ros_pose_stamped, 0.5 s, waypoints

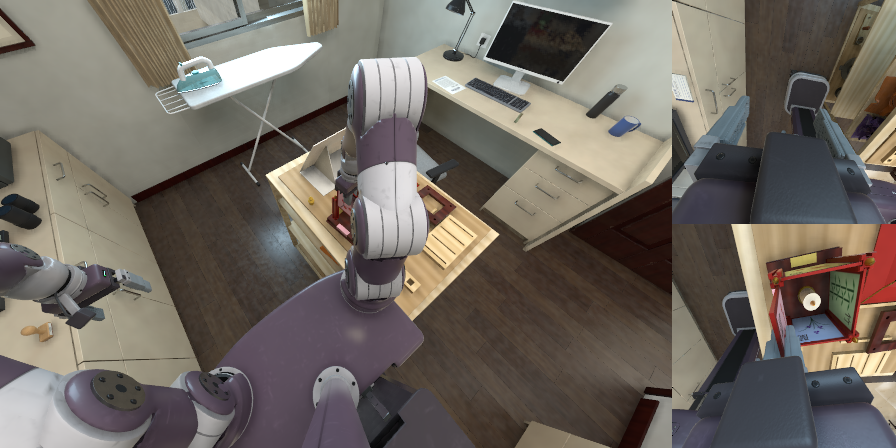R 322 -353 238, 2 0 -100, 12 -99 0, 7. L 392 291 302, 0 0 -100, 0 -100 0, 94. Base. Head -38 60. Camera -6 -41 851, 39 -31 -87, -61 -79 0
right_pose: {position: {x: 0.3215, y: -0.3530, z: 0.2379}, orientation: {x: -0.998, y: -0.061, z: -0.012, w: 0.001}}
right_gripper: {position: 0.0075}
left_pose: {position: {x: 0.3916, y: 0.2910, z: 0.3017}, orientation: {x: -1.000, y: 0.002, z: -0.001, w: 0.001}}
left_gripper: {position: 0.0940}
base: {forward: 0.0000, left: 0.0000, turn_left: 0.000}
head: {pan: -0.662, tilt: 1.046}

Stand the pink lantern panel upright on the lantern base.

right_pose: {position: {x: 0.3241, y: -0.3538, z: 0.1527}, orientation: {x: -0.998, y: -0.061, z: 0.002, w: -0.001}}
right_gripper: {position: 0.0005}
left_pose: {position: {x: 0.3923, y: 0.2905, z: 0.3016}, orientation: {x: -1.000, y: 0.002, z: -0.001, w: 0.001}}
head: {pan: -0.660, tilt: 1.046}
